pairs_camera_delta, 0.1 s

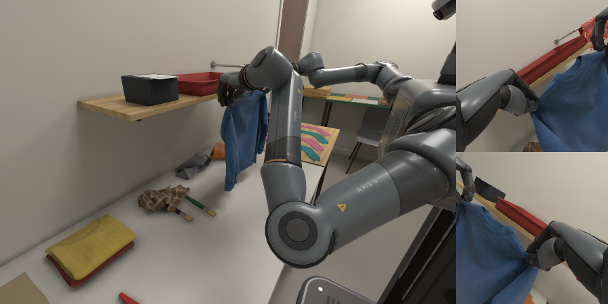R 142 -253 855, -53 77 35, -83 -56 -2, 0, tips 15 39 123, 24 50 125, 6 49 125, -13 47 121. L 7 -165 661, -22 57 80, 57 74 -37, 0, tips 16 -41 124, 24 -53 126, 6 -50 125, -13 -47 121. Base. Camera 1317, 2 -90 -43

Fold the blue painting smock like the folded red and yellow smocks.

R: position x=-6 y=-4 z=+15 rotation rx=+2.2 ry=+0.3 rz=-0.5 thumb thumb_x=+8 thumb_y=+39 thumb_z=-22 index index_x=-2 index_y=-25 index_z=-14 middle middle_x=+0 middle_y=-14 middle_z=-8 ring ring_x=+0 ring_y=+0 ring_z=+0 | L: position x=-6 y=-3 z=+14 rotation rx=-1.2 ry=-0.9 rz=+1.7 grip=+1 thumb thumb_x=+8 thumb_y=-43 thumb_z=-25 index index_x=-2 index_y=+26 index_z=-13 middle middle_x=+0 middle_y=+15 middle_z=-9 ring ring_x=+0 ring_y=+0 ring_z=+0 | base forward=+0 left=+0 turn_left=+0.0
